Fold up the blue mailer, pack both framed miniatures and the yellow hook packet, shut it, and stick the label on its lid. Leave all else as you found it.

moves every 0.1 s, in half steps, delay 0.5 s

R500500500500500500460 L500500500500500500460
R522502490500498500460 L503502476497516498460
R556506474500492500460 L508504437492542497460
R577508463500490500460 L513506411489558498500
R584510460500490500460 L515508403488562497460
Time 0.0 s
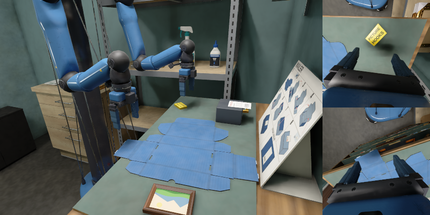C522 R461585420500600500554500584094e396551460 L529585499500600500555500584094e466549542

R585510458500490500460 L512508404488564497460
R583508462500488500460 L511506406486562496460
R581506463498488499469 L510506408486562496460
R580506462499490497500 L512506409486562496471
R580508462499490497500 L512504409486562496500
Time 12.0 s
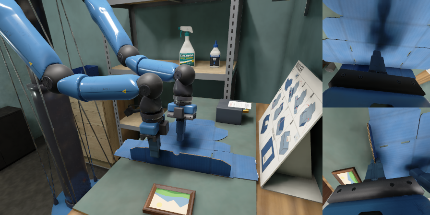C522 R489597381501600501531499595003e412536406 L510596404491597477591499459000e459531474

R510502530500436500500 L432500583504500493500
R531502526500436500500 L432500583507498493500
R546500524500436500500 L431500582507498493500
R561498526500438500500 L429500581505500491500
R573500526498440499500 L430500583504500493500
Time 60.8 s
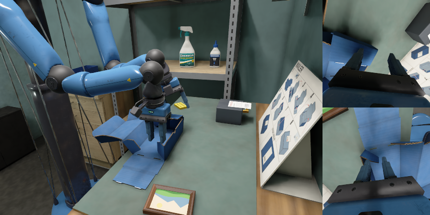C522 R490591395502600499409502540034e412537412 L513583438538592491592462498069e436548498

R470496477
R487500487
R499502497499500502500
hold
hold
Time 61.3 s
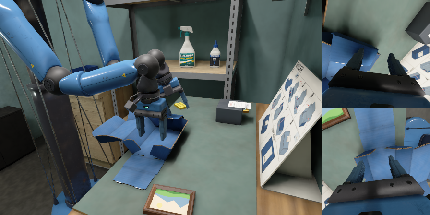C522 R485585392500600500407501538074e409539411 L513584438538592491592462497069e436548498

hold
hold
hold
hold
R501502498
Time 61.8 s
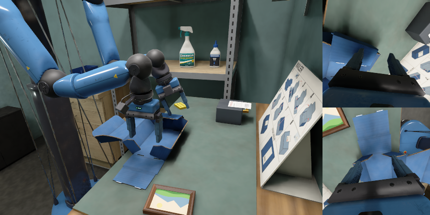C522 R481585389499600500407499537086e406540410 L513584438538592491592462497069e436548498

hold
hold
R501500498
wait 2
R484508511497500493508
R468510518495502490500
R475506513497502493500
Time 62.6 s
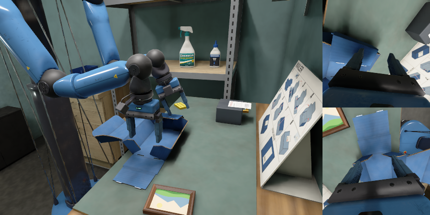C522 R481585389499600500407499537086e406540410 L513584438538592491592462497069e436548498

R492502505499500497500
hold
hold
hold
R503502499
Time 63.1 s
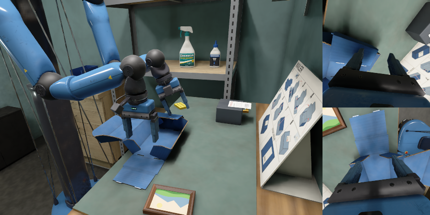C522 R477586391504600498407504537094e400543412 L513584438537592491593462497069e436548498

hold
R503504499
R503516499
R501528498
R500520500
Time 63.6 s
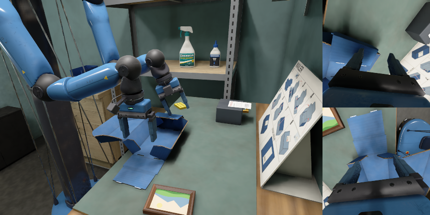C522 R476586391505600498407505537094e398544413 L513584438538592491592462497069e436548498

R503508499
R512508496
R521508492501500503500
R527508491
R525510490502500501500
R514514492501502503500
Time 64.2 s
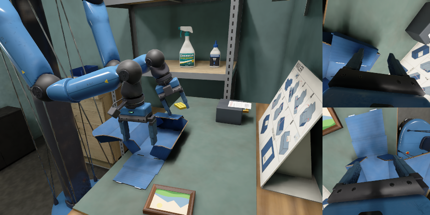C522 R476589391505600498407505537094e398544413 L513584438538592491592462497069e436548498

R505518496501502503463
R502518501501500503500
R501520503 L504504500
R501522506
hold
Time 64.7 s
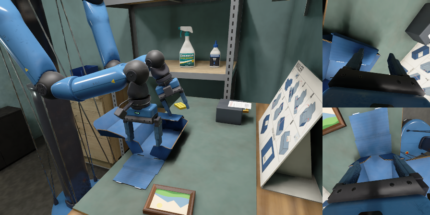C522 R481589390502600499407502537094e404542411 L513584438538592492592462497070e436548498

R500522507
R501520506
hold
hold
hold
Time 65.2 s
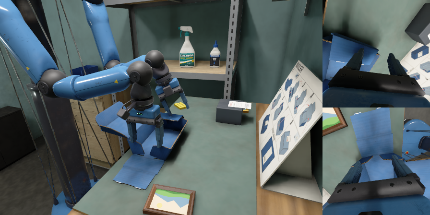C522 R482590389501600499408501538080e405541411 L513584438539592492592461497069e436548498

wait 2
L499508509501480517505
L497512517503460537500
L495516520502452546500
L491514518502454546500
L481518512496468549500
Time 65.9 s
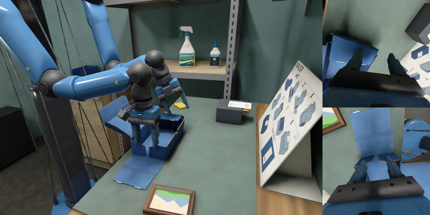C522 R482591390501600499408501538057e405541411 L513584438539592492592461497069e436548498

L471522501487484551500
L466520483490498531500
L471516468500506504500
L480516471509506477500
L492514483513508456500
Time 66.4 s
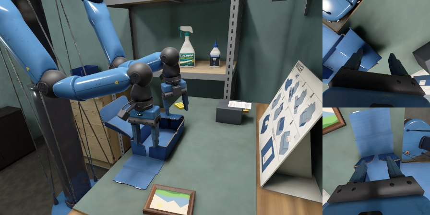C522 R482591390501600499408501538057e405541411 L510587442505600501595495530074e446544492

L501514498514518447500
L507510507513526449500
L509506505508518468500
hold
L509508505502504497500
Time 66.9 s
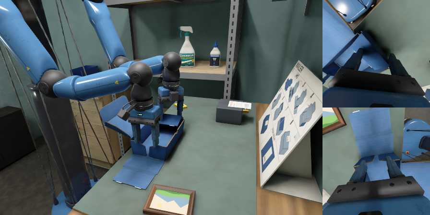C522 R482591390501600499408501538057e405541411 L503591438498600500595502531074e447543490

hold
hold
hold
hold
hold
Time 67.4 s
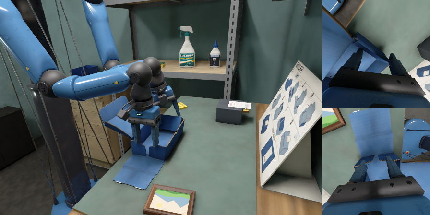C522 R482591390501600499408501538057e405541411 L502592438527596504594473519075e436548495

hold
R501518503501498503496 L507502500504518486500
R499518502 L507498497504532474500
R498520503 L503504495504538479500
R496520502502500504500 L504514500504538490500
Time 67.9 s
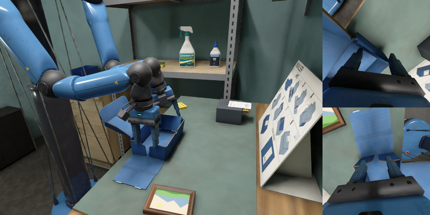C522 R482591390501600499408501538057e405541411 L503592438527596504595473518075e436548495

L505518508502538497500
L506518513503534499500
L506520513504524500500
L506524513
L506528513507508500500
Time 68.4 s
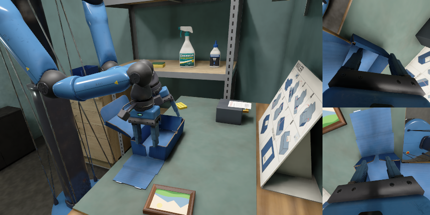C522 R482591390502600499407502538053e405541411 L502592436539592498592461498074e431549499

L508532514507508500500
L508532514
hold
L506532513507504504500
hold
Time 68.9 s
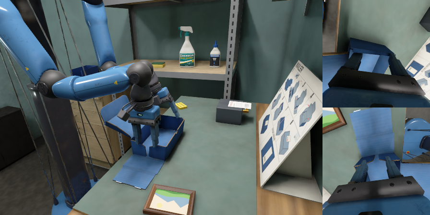C522 R482591390502600499407502537052e405541411 L502593436539591489590460481075e429550503

hold
L506530513
hold
hold
R495520504501500506497 L506522513506498506500
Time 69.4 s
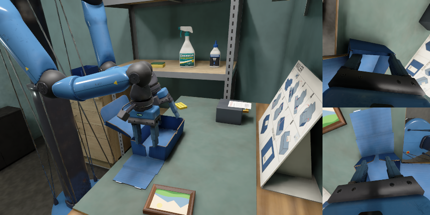C522 R482591390502600499407503537052e405541411 L502593436540591488588458479075e428550504

L508512514506492506500
L508504514506488506500
R493522503 L508498514506488506500
L507500511507496504500
L507504511505504503500
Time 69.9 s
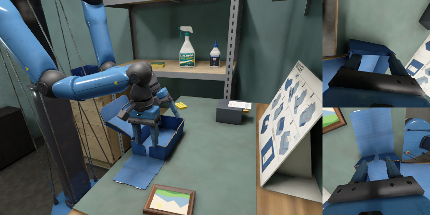C522 R482591390502600499407502538052e405541411 L502593436541591488588458479075e428550504

L504508512503508502500
L504514512504510500500
L504518512507508500500
L506522513507506500500
L506528513506506501500
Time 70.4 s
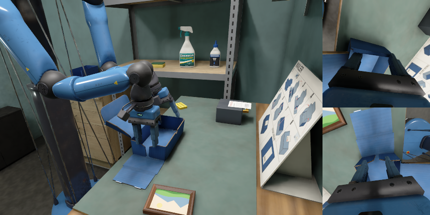C522 R482591390502600499407503538050e404541411 L502593437539592491590460484075e429550503

L506530513506506501500
hold
hold
hold
hold
